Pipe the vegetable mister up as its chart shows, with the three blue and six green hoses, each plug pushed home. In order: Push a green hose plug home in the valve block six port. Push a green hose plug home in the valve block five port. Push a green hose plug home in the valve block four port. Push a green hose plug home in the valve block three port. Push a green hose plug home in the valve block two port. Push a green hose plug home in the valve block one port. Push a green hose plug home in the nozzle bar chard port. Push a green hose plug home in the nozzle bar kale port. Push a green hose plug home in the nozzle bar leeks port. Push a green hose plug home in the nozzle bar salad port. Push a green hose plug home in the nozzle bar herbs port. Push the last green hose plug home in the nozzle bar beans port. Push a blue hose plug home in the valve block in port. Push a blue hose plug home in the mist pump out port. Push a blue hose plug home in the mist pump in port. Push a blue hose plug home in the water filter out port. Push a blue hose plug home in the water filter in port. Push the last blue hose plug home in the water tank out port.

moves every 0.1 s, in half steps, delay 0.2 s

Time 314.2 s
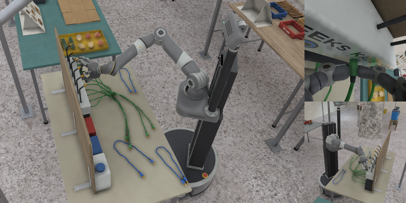C547 R404863643418547533478421557008t500480657i530596676m500511661r470595676e537801675

Rt500497499m500502499
Rt500492501i500508496m500510499r500508496
Rt500493500i500517490m500512498r500517491
Rt500498500i500522486m500509499r500517490
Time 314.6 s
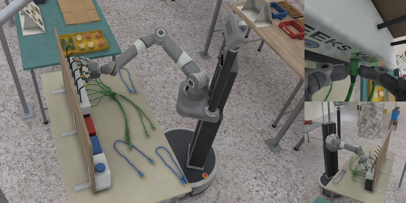C547 R404863643418547533478421557015t500477657i530596676m500515661r470596676e537801675

Rt500501500m500503500r500516489
Ri500513490r500513490
Rr500510492
Rt500501501i500505496m500499500r500507495
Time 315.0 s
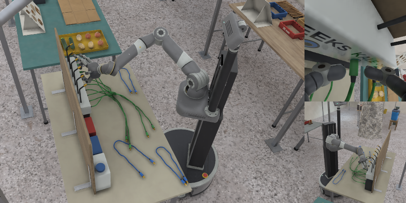C547 R404863643418547533478421557028t500473657i530618663m500525660r470616664e537801675

Ri500503498
R497500500
R500498500
R508498501r500502498
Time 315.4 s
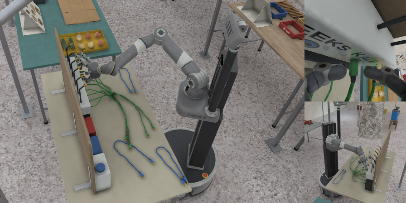C547 R404863643418547533478421557027t500474658i530625657m500524660r470624658e537801675

R521492501499500498500i500502498
R533486497496500498500i500502498
R541476491492500496500e530474513
R546468485489500496500e534470512
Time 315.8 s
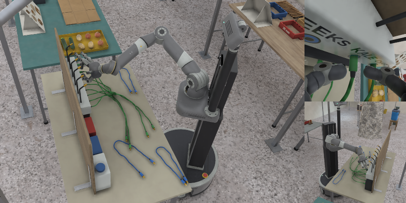C547 R407862643418548533477422558026t500474658i530623658m500524660r470623659e538799676

R539468482489500496500e530468507
R527476487492500496500i500503497e522474503
R516488491495500496500
hold
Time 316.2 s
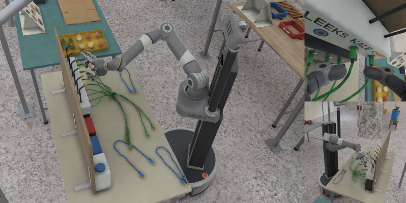C547 R416856640420552529476427563026t500474658i530623659m500524660r470623659e546793678

hold
hold
hold
hold
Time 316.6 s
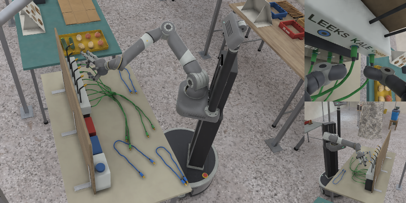C547 R417855639420553528475428565026t500474658i530622659m500524660r470623659e547791678

Re498498501
Re497496502
Re495494504
Re494492505
Re492490503
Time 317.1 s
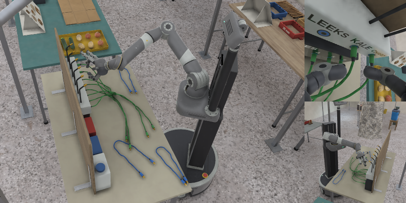C547 R417855639420553528475428564026t500474658i530622659m500524660r470623659e547790679

R500502500e492488503
Re491488504
Re491488504
Re491488504
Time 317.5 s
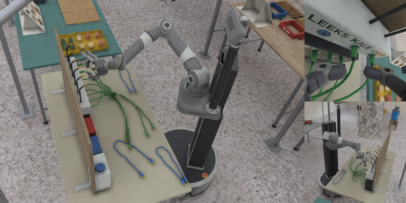C547 R417855639420553528475428564026t500474658i530622659m500524660r470623659e545788679

Re491486504
Re491486504
Re491488504
Re490486503
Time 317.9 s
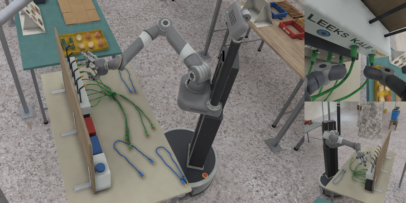C547 R417855639420553528475428565026t500474658i530622659m500524660r470623659e543785680

Re490486503
Re490486503
R501502502e491488504
Re491488502
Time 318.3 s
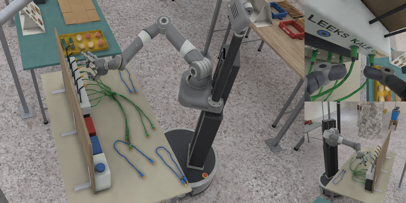C547 R417855639420553528475428564026t500474658i530622659m500524660r470623659e541782681

Re491488502
Re491488502
Re491488502
Re493488500
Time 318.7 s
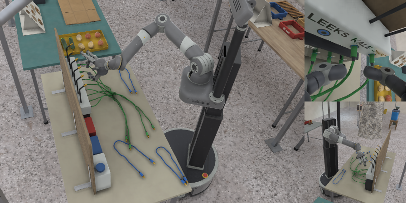C547 R417855639420553528475428564026t500474658i530622659m500524660r470623659e539779681

Re493490500
R500498500e494490502
Re496490501
Re497492500
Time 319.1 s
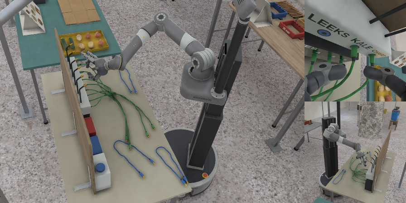C547 R417855639420553528475428565026t500474658i530622659m500524660r470623659e537776681

Re497494500
hold
Re497496500
R502498499
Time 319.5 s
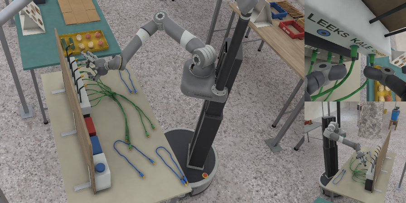C547 R417855639420553528475428564026t500474658i530622659m500524660r470623659e536774681

hold
hold
hold
hold
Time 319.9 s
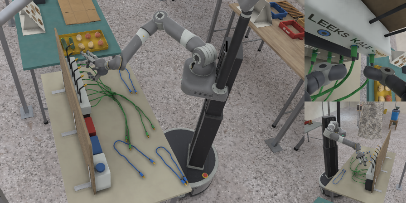C547 R417855639420553528475428565026t500474658i530622659m500524660r470623659e536774681

R512504493497496500500
R527510487495492496500
R550518477494484492500
R567526466494478489500e536488528
R577530459493474488500e546488533
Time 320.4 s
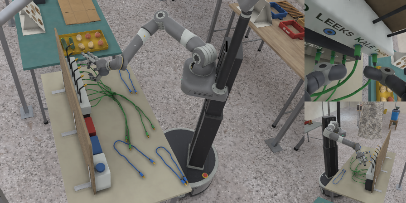C547 R420856637420555525472429565026t500474658i530622659m500524660r470623659e538773683

R581532458491472484500e545484529
R581532458491472484500e542480526
R582530455493470485500e533476517
R582532455495470484500e527472512
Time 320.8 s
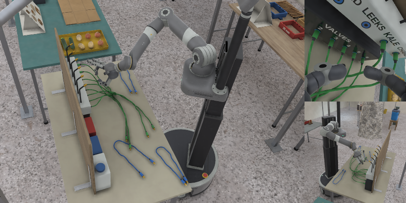C547 R437863629423563507454436562026t500474658i530622659m500524660r470623659e546771689

R581532458497472482500e520470507
R583532457497470482500e512466499
R583532457498470481500e506462495
R581532458500470480500e499464488
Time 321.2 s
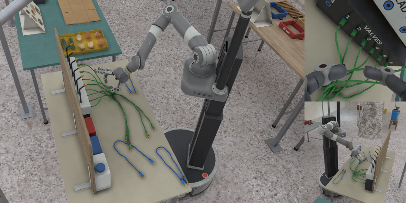C547 R455870619431571489435445552026t500474658i530622659m500524660r470623659e552766692

R580532456500470480500e488462481
R582532455501470482500e478458474
R582532455504468482500e470460467
R583532457507468482500e464462462
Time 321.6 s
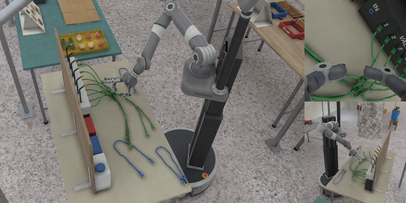C547 R473877609445580475418455535026t500474658i530622659m500524660r470623659e553759690

R581532458507470482500
R580532456507470482500
R580532456508468484500
R580530456509468486500
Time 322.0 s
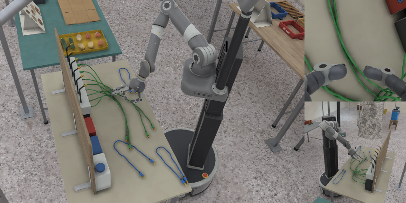C547 R492885599462586467407464513026t500474658i530622659m500524660r470623659e546752683

R578530458511470484500e442486434
R577530459512470486500
R574530458513470487500
R572528460513472487500
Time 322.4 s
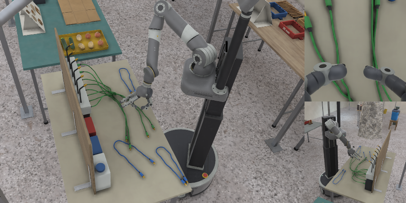C547 R512893588482593467404476486026t500474658i530622659m500524660r470623659e531749668

R568526463511474489500
R552518473510480493500e460506438
R533512484506486495500e476506458
R517506492
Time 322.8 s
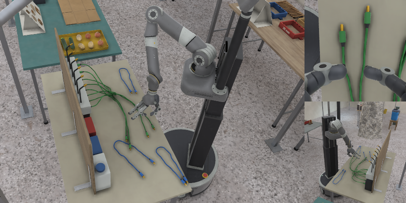C547 R527898581494596472407485466026t500474658i530622659m500524660r470623659e521750655

R505502496502498499500
hold
hold
R502510493
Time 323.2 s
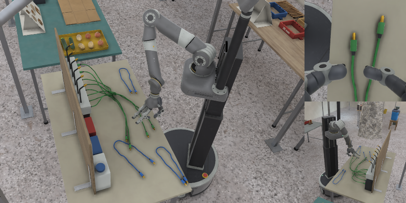C547 R531900579498597474409488460026t500474658i530622659m500524660r470623659e518751649

R505522486
R507534477
R509540473
R509540476
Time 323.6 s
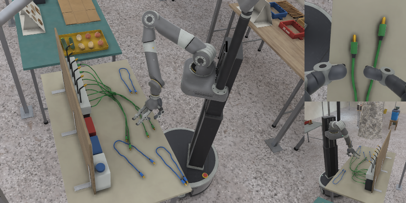C547 R532902577498597475409488460026t500474658i530622659m500524660r470623659e516754649

R504536482500500500500e486550495
R503530490e492540499
R502522496e496528501
R500514497e498520501
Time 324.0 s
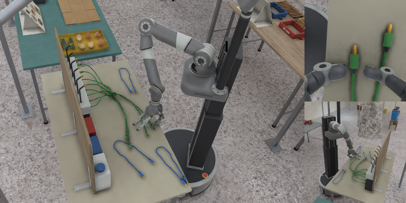C547 R533911572499597475409488460026t500474658i530622659m500524660r470623659e512766646

R499510498e498512501
R497508500500500500500t500504501i500502498m500495500r500502498e501512504
Re501508504
Rm500495500
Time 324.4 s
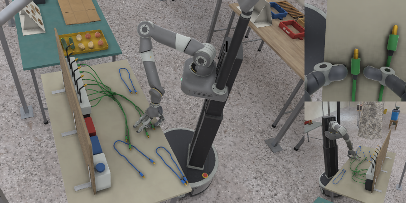C547 R534914571499597475409489460025t500475656i530622659m500524660r470623659e511770646

Rt500502502i500503497m500495500
Rm500495500
Rt500502501m500495500
Rt500502501m500495500
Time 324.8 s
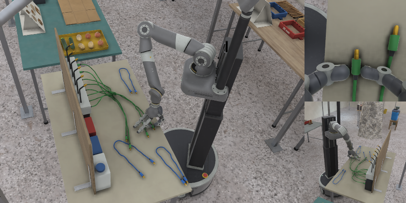C547 R534914571500597475409489460016t500479656i530621660m500518660r470622659e511770646

Rt500503501m500495500
Rt500501500i500503497m500495497r500502498
Rt500508497i500500499m500484490r500499501
Rt500514492i500497503m500475482r500495504
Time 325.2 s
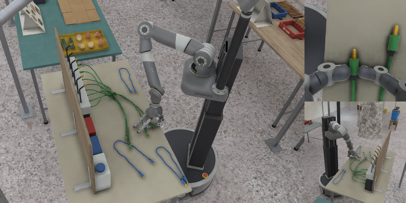C547 R534914571499597475409489460009t500481656i530621660m500514660r470622659e511770646

Rt500516491i500494505m500473481r500492506
Rt500518490i500494505m500472481r500491507
Ri500493505r500492506
Rr500492505
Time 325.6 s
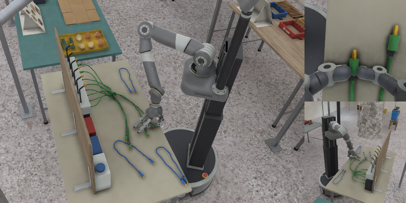C547 R534914571499597475409489460007t500481656i530617664m500512659r470617664e511770646

Ri500496503r500495503
Rt500518490i500495503r500495503
R497506500i500497502r500492505
hold
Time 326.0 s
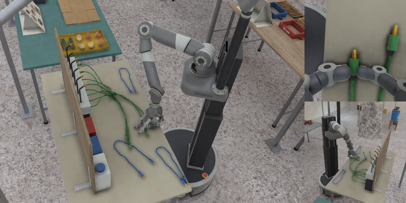C547 R534914571499597475409489460007t500481656i530610669m500511659r470610668e511770646

Ri500498501
hold
hold
R498500501i500498501
R498490501
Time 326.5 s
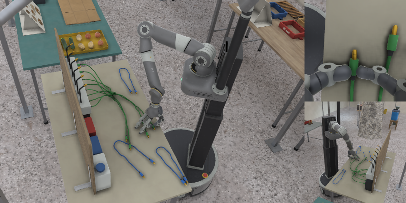C547 R534914571498597475409488460006t500481656i530604672m500511659r470608670e512771647

R498474501498500497500i500497501
R497460502492500496500t500517490i500497501m500474481r500496502
R488452507489506496500t500513493i500495503m500478486r500495502
R472448519489514499500t500510495i500492504m500483490r500494503e538450549
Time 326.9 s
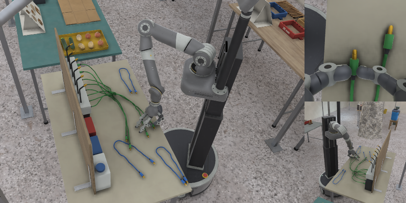C547 R533910571499596473409488460006t500482657i530601674m500512660r470603673e512767647

R470460520490514500500t500511494i500494502m500482489r500495502
R486482511t500513493i500499500m500480487r500496502
Ri500499500
Rt500509495i500496501m500485491r500496501
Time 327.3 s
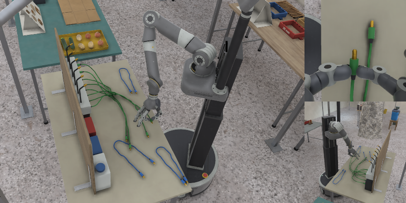C547 R528901575497594467406486468006t500482657i530594677m500511660r470596676e519757655

Rt500508496i500497501m500487493r500498501
Ri500499500r500499500
R484492509498508501500i500502499
R457476526495522504500
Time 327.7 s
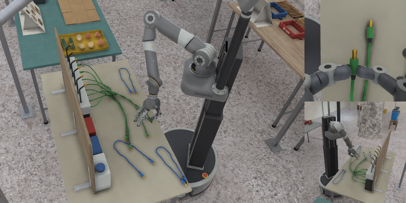C547 R528901575498594466406486468006t500482657i530592677m500512660r470593677e519757656

R439466539492532506500
R434462543493534508500t500509495i500502500m500485492r500501499e554484564
R433464541493534508500t500511493m500483489e553488560
R430464541493534508500t500513492m500480487e554488557
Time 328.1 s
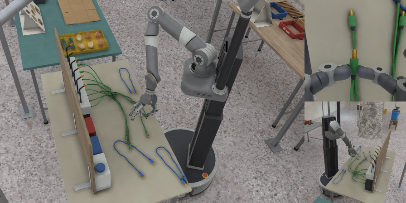C547 R518896581489593464403482486006t500482657i530593676m500512660r470593677e526753664

R432464542494534509500i500499500
R433462544494534509500
R432462542496534511500t500515491m500477485
R430464541496534511500t500514491m500478485r500500501e542506538
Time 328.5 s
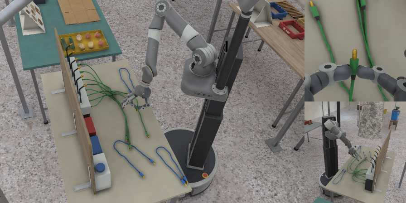C547 R503887590474590465403477512006t500482657i530594677m500511660r470594676e537750675

R430464541496534511500t500515491m500477485e538510536
R432462542499534511500t500516490m500475483e529506525
R432462542499534511500t500518488m500472480e523504517
R432462542499534511500e518504514
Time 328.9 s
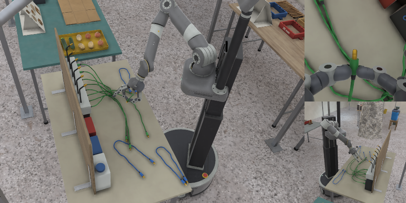C547 R487879599459587471412471537006t500482657i530594676m500512660r470594677e545750682

R432462542501534512500t500520488m500471480r500500499e510504510
R432462542501534512500e502504503
R430462541501534512500e495500496
R430462541503534510500e488496491
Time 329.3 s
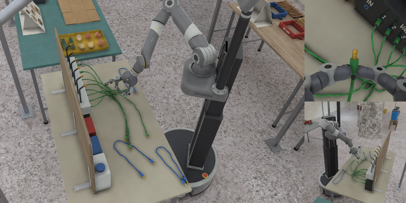C547 R471870609447583484427465559006t500482657i530594676m500512660r470593677e549749684

R429462542503534510500e482498486
R430462543506534511500e477492480
R430464541507534510500e471488472
R431468535510532510500e462494466
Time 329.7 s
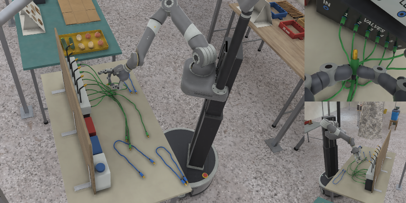C547 R456862619438579500448459575006t500483657i530594676m500512661r470594676e547748683

R433480528516524508500
R441498518523518507500
R443512508530512507500
R446522499534508504500e427534430
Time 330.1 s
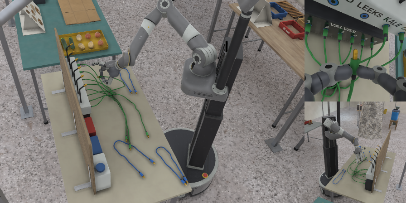C547 R440856627435574520467449580006t500483657i530594676m500512660r470594676e539747675

R448526497535508503500e428544429
R450526498535508503500
R459522496529506505500
R472516496521504504500
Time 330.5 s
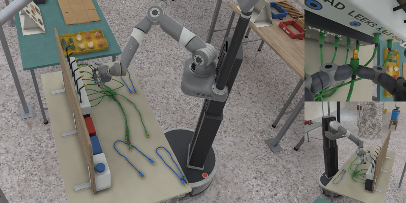C547 R428860628435564541474430567005t500483657i530594676m500512660r470594676e524753661

R484508499514502502500
Rt500518488m500472481
Rt500515490i500497501m500476485r500497502
Rt500511493i500494502m500481490r500494503
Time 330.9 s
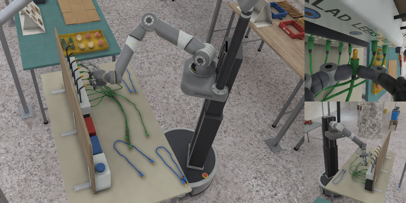C547 R423863628435556552478421558005t500483657i530594676m500512660r470594676e516759650

Rt500509494i500496502m500485492r500496502
Ri500501500r500499500
Rr500503499
hold
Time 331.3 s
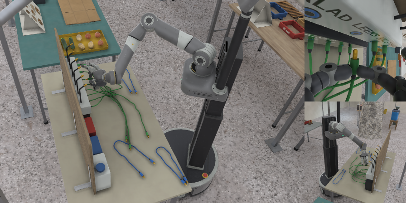C547 R423863628435556552478421558006t500482658i530590678m500512661r470590678e515760650

Ri500502499m500485492r500503499
hold
hold
R492502499502504496500
R482502499503508490500
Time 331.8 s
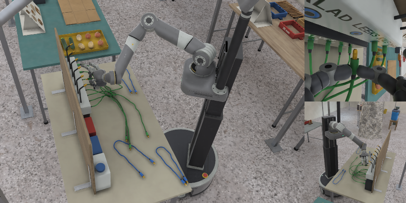C547 R423863628435556552478421557006t500482657i530593677m500512661r470593677e515760650

R476502495504510489500
R478502494504510489500
R484502495502506493500t500511494i500501500m500484491r500501499
R486500495t500510494m500485492
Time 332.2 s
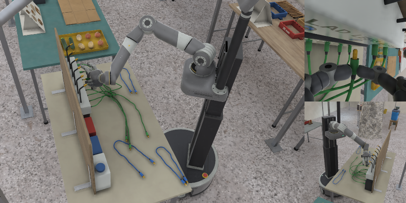C547 R419863627442559557476421557006t500482657i530593677m500512661r470593677e513761646

R490498497
R493498498500500500500
R492500496
R492500496e497510500
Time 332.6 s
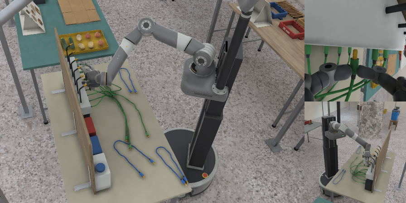C547 R416864627444559558476421557006t500482658i530594677m500512661r470594676e511763642

R496498495
R498496494
R498494494
R498494494t500511493m500484491
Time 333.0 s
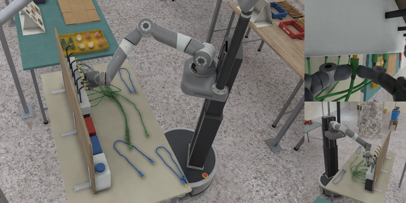C547 R415863626444559558476422557006t500482657i530594677m500512661r470594676e511764642

R495496494t500513492m500481488
R494498495t500515491m500478486
R491498494t500516489m500475483
R488498494t500518488m500472481
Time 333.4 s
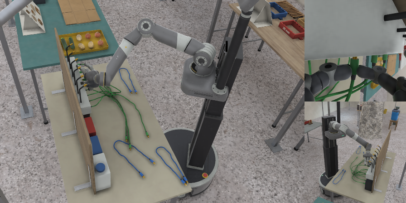C547 R415863625445559558475421557006t500482658i530594677m500512661r470594676e511764641

Rt500520486m500470478
R495498496
hold
hold
